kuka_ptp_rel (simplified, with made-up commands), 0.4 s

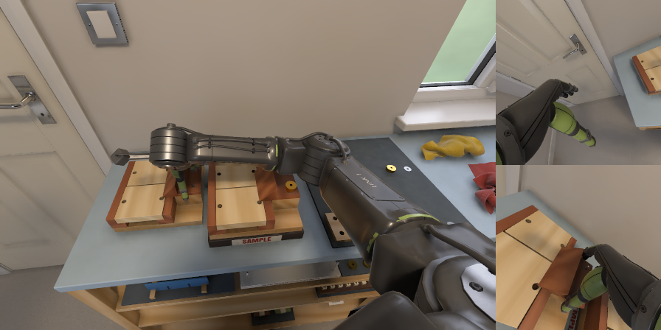R joints 72 22 -74 98 35 -100 84, 546 -77 69, 2 -2 -100, 94 -34 2, 96, tips 15 -13 123, 23 106 124, 6 106 125, -10 40 59, -22 40 54. L joints 109 65 -73 102 83 -92 36, 479 331 317, 0 -1 -100, -100 0 0, 96, tips 15 12 123, 21 -106 124, 4 -106 125, -13 -107 122, -28 -104 102. Torso joints 344. Base. Camera 96 -36 517, 65 -33 -69, -45 -89 0

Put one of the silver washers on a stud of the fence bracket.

R: PTP_REL {A1 3.83, A2 -0.19, A3 1.26, A4 0.56, A5 3.54, A6 -2.75, A7 -0.72}
R: SET_thumb({thumb_x -0.1, thumb_y 1.6, thumb_z 0.2})
R: SET_little({little_x 1.0, little_y -1.7, little_z 3.6})
L: PTP_REL {A1 -0.06, A2 0.07, A3 -0.02, A4 0.08, A5 -0.02, A6 0.07, A7 0.02}
